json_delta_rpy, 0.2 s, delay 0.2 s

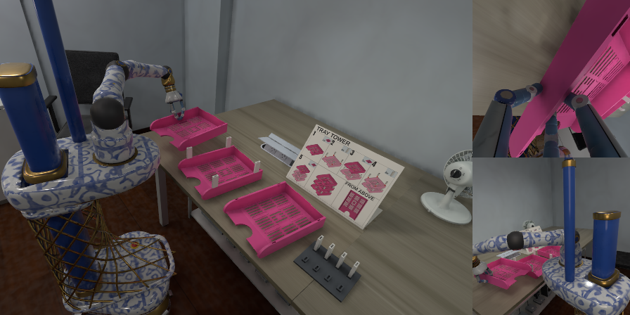R 425 414 125, 16 -42 -90, 30 -84 45, 10, tips 0 -24 147, 5 3 147, -7 4 147. Base. Camera 47 -951 822, 41 72 -56, 89 -44 10

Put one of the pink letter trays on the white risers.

{"arm": {"position": {"x": 3.5, "y": -15.7, "z": 20.5}, "rotation": {"roll": -0.4, "pitch": -0.2, "yaw": -0.9}, "grip": 0.00}}
